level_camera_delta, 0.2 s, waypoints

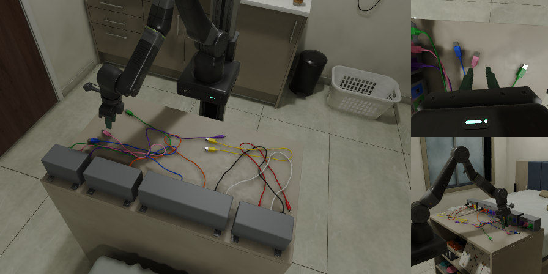R -309 826 808, -18 98 3, 16 0 99, 29. Base. Camera 1739, 5 74 67, 100 -7 0

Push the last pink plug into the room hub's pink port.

R492503492500524500500
